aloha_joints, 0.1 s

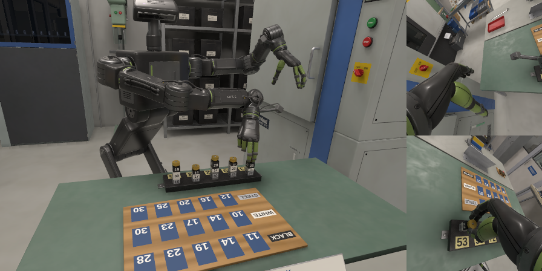R joints 79 -13 -89 55 47 -107 121, 537 61 93, 0 0 -100, 55 -83 0, 21, tips 14 28 124, 24 63 125, 6 64 125, -10 43 56, -22 42 51. L joints 93 64 -62 103 76 -90 35, 501 330 336, 0 0 -100, -100 0 0, 96, tips 15 12 123, 21 -106 124, 4 -106 125, -13 -107 122, -28 -104 102. Torso joints 351. Base. Camera 994 -674 480, -65 68 -34, 71 70 3
[1.622, 1.123, -1.079, 1.806, 1.321, -1.571, 0.619, 1.00, 0.015, 0.012, 0.123, 0.021, -0.106, 0.124, 0.004, -0.106, 0.125, -0.013, -0.107, 0.122, -0.028, -0.104, 0.102, 1.373, -0.229, -1.547, 0.964, 0.824, -1.875, 2.108, 0.22, 0.014, 0.028, 0.124, 0.024, 0.063, 0.125, 0.006, 0.064, 0.125, -0.010, 0.043, 0.056, -0.022, 0.042, 0.051, 0.351, 0.000, 0.000, 0.000]

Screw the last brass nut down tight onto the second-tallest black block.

[1.622, 1.121, -1.079, 1.807, 1.320, -1.572, 0.621, 1.00, 0.015, 0.012, 0.123, 0.021, -0.106, 0.124, 0.004, -0.106, 0.125, -0.013, -0.107, 0.122, -0.028, -0.104, 0.102, 1.379, -0.136, -1.568, 1.138, 0.803, -1.799, 1.998, 0.31, 0.015, 0.022, 0.124, 0.024, 0.069, 0.125, 0.006, 0.070, 0.125, -0.010, 0.043, 0.057, -0.022, 0.042, 0.051, 0.351, 0.000, 0.000, 0.000]
